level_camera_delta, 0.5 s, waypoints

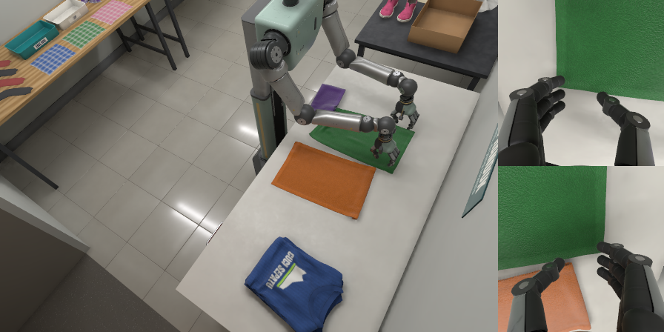R 467 1395 863, 15 98 -10, 81 -18 -56, 51, tips 0 -35 145, 23 33 147, 0 33 147, -23 33 147. L 605 1393 1069, 14 99 -9, -82 16 54, 49, tips 0 34 145, 23 -33 147, 0 -33 146, -23 -33 147. Base. Camera 2266, -12 84 53, 99 14 0

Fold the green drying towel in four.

R499499500500500500499t500500500i500501500m500501499r500500500 L499499501500500500499t500500500i500500500m500500500r500500500 B548504499
